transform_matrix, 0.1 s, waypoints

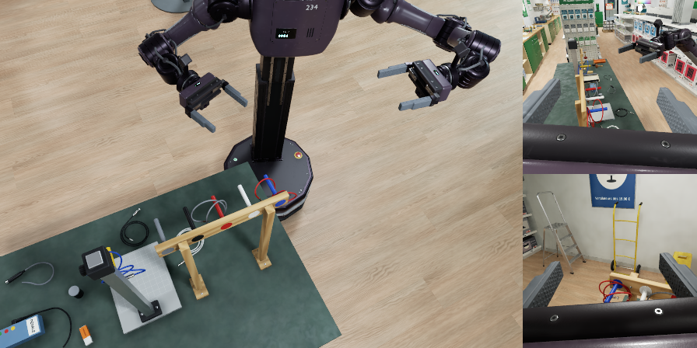R 481 -241 1387, 73 68 -7, 68 -73 5, 110. L 501 165 1473, 14 -99 -7, -98 -13 -12, 110. Base. Camera 1106 -264 2174, -49 10 -87, 11 99 5
right matrix: 0.015 0.682 0.731 0.481 0.088 -0.729 0.678 -0.241 0.996 0.055 -0.071 1.387; gripper: 0.110
left matrix: -0.109 -0.984 0.142 0.501 -0.086 -0.133 -0.987 0.165 0.990 -0.120 -0.070 1.473; gripper: 0.110
base: 0.000 0.000 0.000

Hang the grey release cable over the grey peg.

right matrix: 0.014 0.682 0.731 0.481 0.088 -0.729 0.678 -0.241 0.996 0.055 -0.071 1.387
left matrix: -0.110 -0.984 0.142 0.502 -0.086 -0.132 -0.987 0.164 0.990 -0.121 -0.070 1.473
base: -0.017 -0.069 0.141
